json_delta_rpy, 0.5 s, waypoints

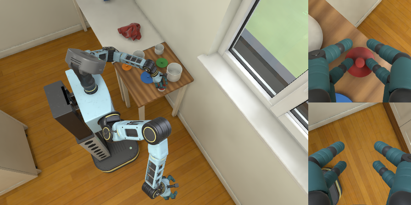R 224 -585 959, 49 -18 -85, -34 -94 1, 45, tips 19 -31 131, 19 30 131, -19 31 131, -19 -31 131. L 530 51 859, 38 -39 -84, -72 -69 0, 20, tips 19 18 131, 19 -19 131, -19 -19 131, -19 19 131. Base. Camera 78 -566 2125, 23 37 -90, 89 -46 4

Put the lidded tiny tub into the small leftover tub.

{"right": {"position": {"x": 0.1, "y": 0.1, "z": 0.0}, "index": {"index_x": 0.0, "index_y": -0.4, "index_z": -0.1}, "middle": {"middle_x": 0.0, "middle_y": -0.3, "middle_z": 0.0}, "ring": {"ring_x": 0.0, "ring_y": 0.1, "ring_z": -0.3}}, "left": {"position": {"x": -0.2, "y": -0.4, "z": -3.1}, "grip": 0.16, "thumb": {"thumb_x": 0.0, "thumb_y": -0.3, "thumb_z": -0.2}, "index": {"index_x": 0.0, "index_y": 1.7, "index_z": -0.6}, "middle": {"middle_x": 0.0, "middle_y": 0.8, "middle_z": 0.0}, "ring": {"ring_x": 0.0, "ring_y": -0.8, "ring_z": 0.0}}}
